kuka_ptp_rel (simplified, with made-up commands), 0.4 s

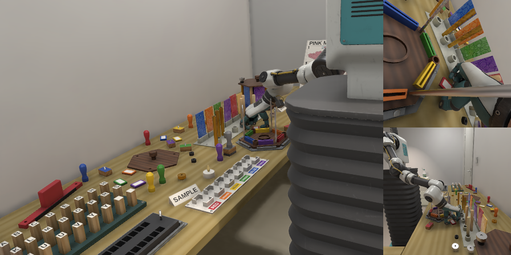R joints 29 31 44 57 -47 -71, 521 -507 -1, 14 -22 -97, 87 50 1, 24, tips 16 21 106, 16 77 109, 6 43 74, -10 40 66, -21 39 60. Torso joints 448. Base. Camera -171 877 546, 56 -76 -32, -82 -56 -10

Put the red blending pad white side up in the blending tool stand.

PTP_REL {A1 0.00, A2 0.06, A3 -0.12, A4 0.17, A5 0.03, A6 -0.17}
GRIP(20.4)
SET_thumb({thumb_x 0.6, thumb_y 3.6, thumb_z -0.5})
SET_index({index_x 1.2, index_y -5.6, index_z -2.0})
